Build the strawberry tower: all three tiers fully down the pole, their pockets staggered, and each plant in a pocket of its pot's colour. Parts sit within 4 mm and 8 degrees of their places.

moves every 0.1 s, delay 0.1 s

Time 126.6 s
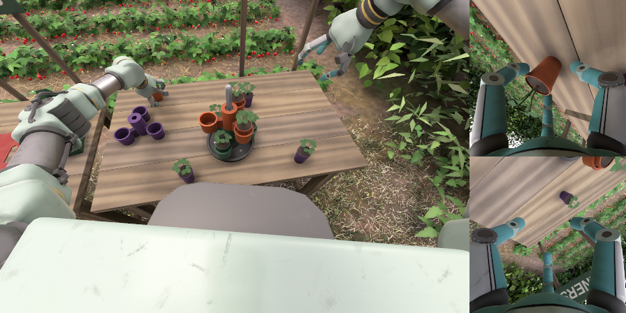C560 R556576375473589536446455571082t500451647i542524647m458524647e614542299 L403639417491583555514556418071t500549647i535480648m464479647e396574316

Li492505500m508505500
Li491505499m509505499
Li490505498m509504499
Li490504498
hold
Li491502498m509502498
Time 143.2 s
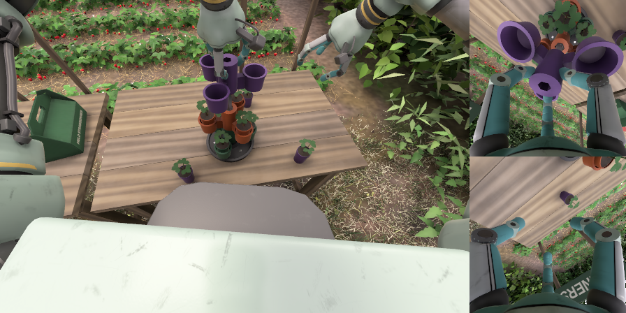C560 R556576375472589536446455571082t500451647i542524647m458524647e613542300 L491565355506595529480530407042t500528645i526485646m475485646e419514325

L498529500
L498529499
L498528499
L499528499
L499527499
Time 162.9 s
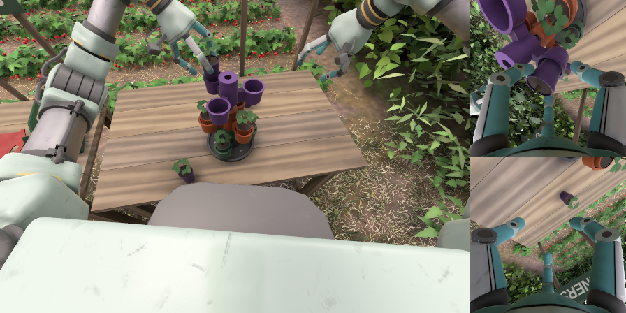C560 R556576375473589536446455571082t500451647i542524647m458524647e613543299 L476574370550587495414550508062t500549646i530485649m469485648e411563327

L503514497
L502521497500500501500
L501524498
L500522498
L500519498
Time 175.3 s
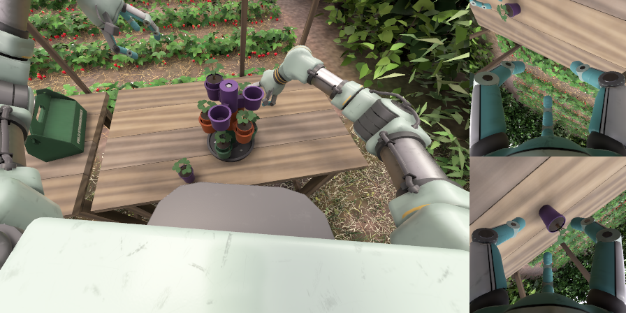C560 R521625400464583543447444564082t500451647i542525647m458524647e581576315 L430564385529587541450550429081t500549646i542476646m458476647e385556313

R488522511
R488523512
R489522511
R492518509
R494514507
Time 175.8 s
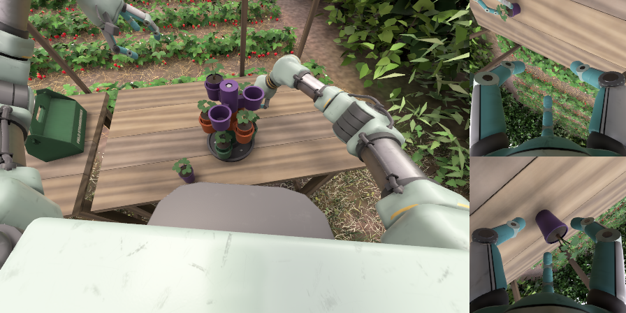C560 R516635405464583543447444564082t500451647i542525647m458524647e571579317 L430565385529587541450550429081t500549646i542476646m458476647e385556313

R495510505
R497506502
hold
hold
hold
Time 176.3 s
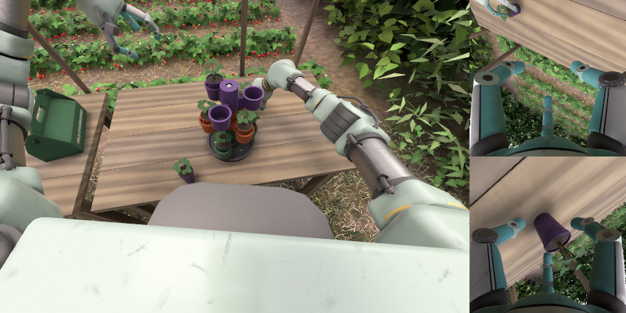C560 R514639408465583543448444564082t500451647i542525647m458524647e564580318 L430564385529587541450550429081t500549646i542476646m458476647e385556313

hold
hold
hold
R501498497
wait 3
Ri492495500m508496500
Ri493495501m508496501
Ri493495501m508496501
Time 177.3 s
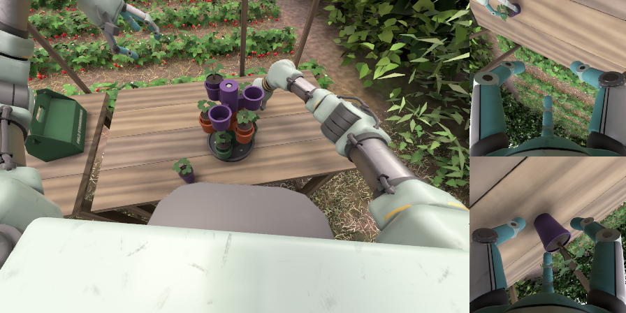C560 R514639408465583543448444564080t500451647i541524647m459524647e564580318 L430564385529587541450550429081t500549646i542476646m458476647e385556313

Ri493496501m507496501
Ri492496500m508495500
Ri492495500m508495500
Ri491495499m509495499
Ri490495498m510495498
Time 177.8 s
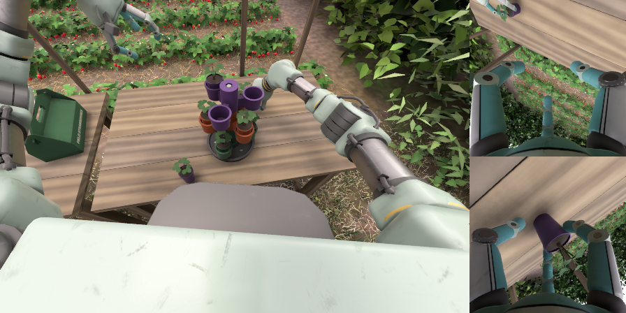C560 R514639408464583543448444564063t500451647i531516648m469516648e564580318 L430564385529587541450550429081t500549646i542476646m458476647e385556313

Ri491497498
Rm509497498
Rm509498498
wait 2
R501488498
R502475497
R504460497501495500500
R507452495501490500500
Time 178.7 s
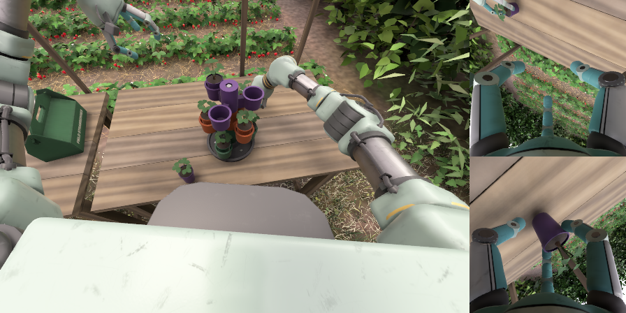C560 R515632407464583543447444564062t500451647i531515648m470515648e567578318 L430565385529587541450550429081t500549646i542476646m458476647e385556313

R510445492500485500500
R512439488500483500500
R512436484500483500500e519468503
R512436480500485500500e520467503
R510437477500488500500e521468500
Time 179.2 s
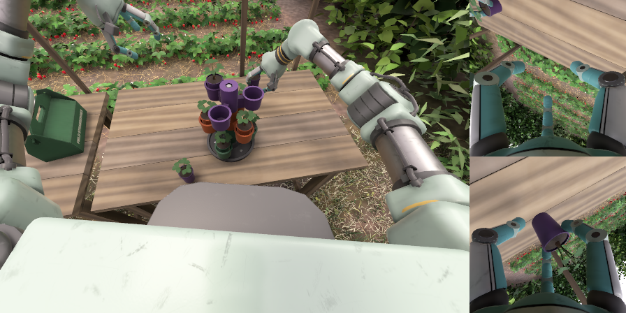C560 R519606402456583533433444549062t500451647i531515648m470515648e577565319 L430565385529587541450550429081t500549646i542476646m458476647e385556313

R507439473500490500500
R505441468500492500500
R503444464499494501500
R500448459499496501500
R497452454
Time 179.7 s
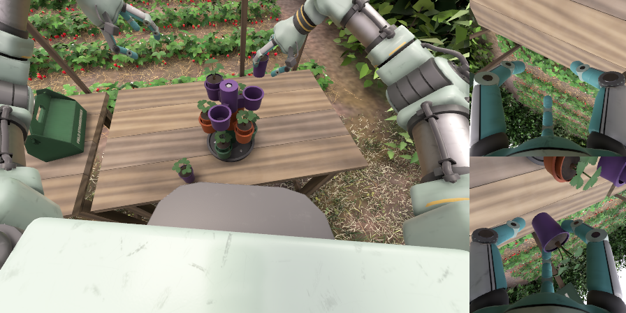C560 R521583390452583528428444541062t500451647i531515648m470515648e587555317 L430564385529587541450550429081t500549646i542476646m458476647e385556313

R493459448500501500500
R490468444500503500500
R486482441499505500500
R484496442499507500500
R486511453499508500500
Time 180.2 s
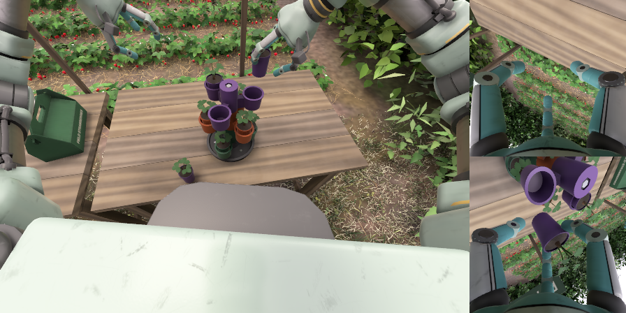C560 R516569364453583530430444544062t500451647i531515648m470515648e600543311 L430564385529587541450550429081t500549646i542476646m458476647e385556313

R490519469500507500500
R495516484
hold
R500501498499500501500
hold
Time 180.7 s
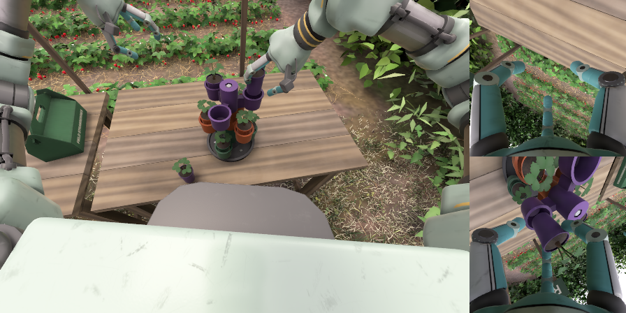C560 R513574356456583533432444549062t500451647i531515648m470515648e601545309 L430565385529587541450550429081t500549646i542476646m458476647e385556313

hold
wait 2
R501499499
R501499500
hold
R500499499
